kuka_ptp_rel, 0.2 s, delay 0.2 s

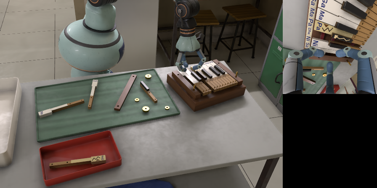R joints 39 23 112 3 26 33, 360 -334 102, 11 -19 -98, 28 -94 21, 34, tips 0 -25 133, 22 13 132, -22 13 132. Torso joints 251. Base. Camera 192 -1398 818, -2 78 -63, 100 4 1

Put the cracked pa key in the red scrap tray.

PTP_REL {A1 -2.35, A2 0.78, A3 -0.60, A4 -1.48, A5 0.11, A6 0.29}
GRIP(34.5)
